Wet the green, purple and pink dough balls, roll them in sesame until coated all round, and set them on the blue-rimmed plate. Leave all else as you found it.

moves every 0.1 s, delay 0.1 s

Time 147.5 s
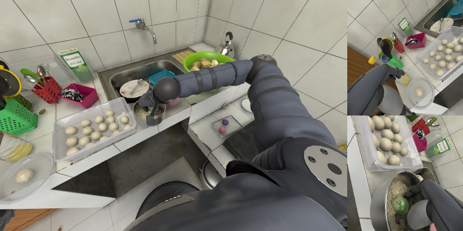C552 R476604338510596526408500539029t521526625i521566626m504573625r490537559l479538554e572552338 L393553257500600500541500409096t515512623i521394624m504394625r487393622l472396602e370559186 E476552

hold
hold
hold
hold
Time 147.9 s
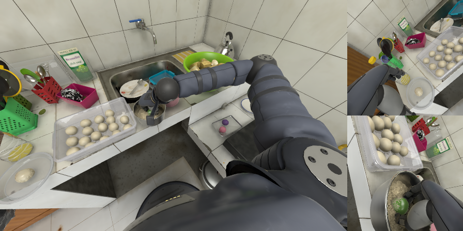C552 R476604338510596526408500539029t521526625i521566626m504573625r490537559l479538554e572552338 L393553257500600500541500409096t515512623i521394624m504394625r487393622l472396602e370559186 E476552

hold
hold
hold
hold
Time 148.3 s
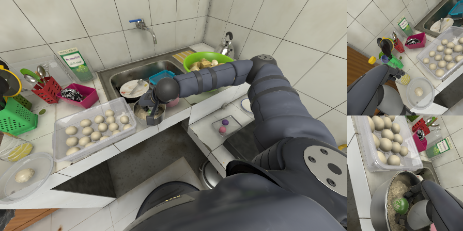C552 R476604338510596526408500539029t521526625i521566626m504573625r490537559l479538554e572552338 L393553257500600500541500409096t515512623i521394624m504394625r487393622l472396602e370559186 E476552

hold
hold
hold
hold
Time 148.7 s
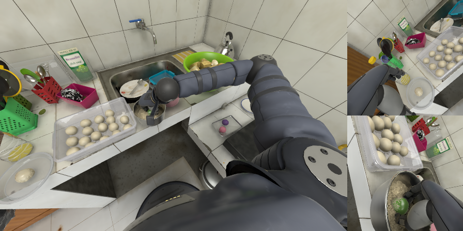C552 R476604338510596526408500539029t521526625i521566626m504573625r490537559l479538554e572552338 L393553257500600500541500409096t515512623i521394624m504394625r487393622l472396602e370559186 E476552

hold
hold
hold
hold
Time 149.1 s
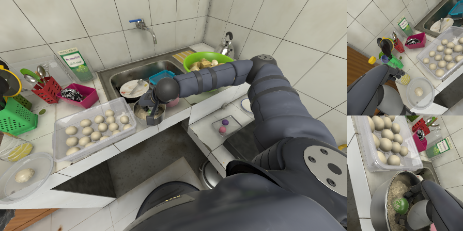C552 R476604338510596526408500539029t521526625i521566626m504573625r490537559l479538554e572552338 L393553257500600500541500409096t515512623i521394624m504394625r487393622l472396602e370559186 E476552

hold
hold
hold
hold
